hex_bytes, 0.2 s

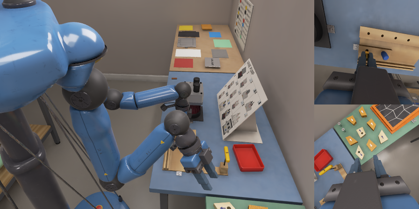R 151 619 439, 47 84 -28, -55 2 -84, 41. L 101 767 855, 0 100 0, -15 0 -99, 10. Base. Camera 1650, -2 59 81, 100 3 0

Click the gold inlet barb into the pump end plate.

80080080080080080091779377F6F9800800800FFF800800800
